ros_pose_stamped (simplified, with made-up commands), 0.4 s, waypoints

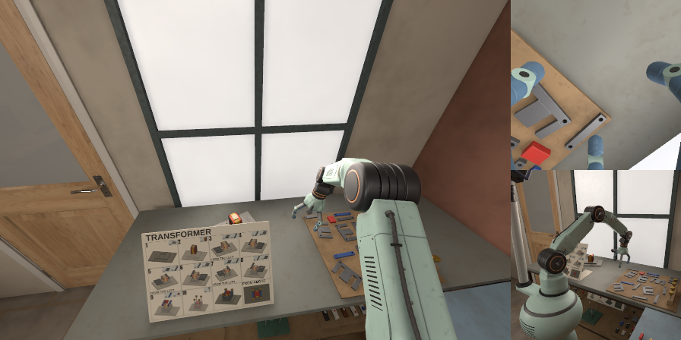R 590 -122 95, 3 18 -98, 95 31 9, 107, tips 0 -62 147, 53 30 146, -54 31 147. Base. Camera 57 198 734, 84 -11 -53, -13 -99 0
pose: {position: {x: 0.5900, y: -0.1224, z: 0.0953}, orientation: {x: -0.583, y: -0.808, z: -0.081, w: 0.039}}
gripper: {position: 0.1073}
thumb: {thumb_x: 0.0000, thumb_y: -0.0619, thumb_z: 0.1465}
index: {index_x: 0.0531, index_y: 0.0304, index_z: 0.1464}
middle: {middle_x: -0.0538, middle_y: 0.0306, middle_z: 0.1467}
base: {forward: 0.0000, left: 0.0000, turn_left: 0.000}

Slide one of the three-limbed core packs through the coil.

pose: {position: {x: 0.5835, y: -0.1801, z: 0.0847}, orientation: {x: -0.588, y: -0.803, z: -0.089, w: 0.043}}
gripper: {position: 0.1077}
thumb: {thumb_x: 0.0000, thumb_y: -0.0620, thumb_z: 0.1465}
index: {index_x: 0.0534, index_y: 0.0307, index_z: 0.1464}
middle: {middle_x: -0.0536, middle_y: 0.0307, middle_z: 0.1467}
base: {forward: 0.0000, left: 0.0001, turn_left: 0.000}
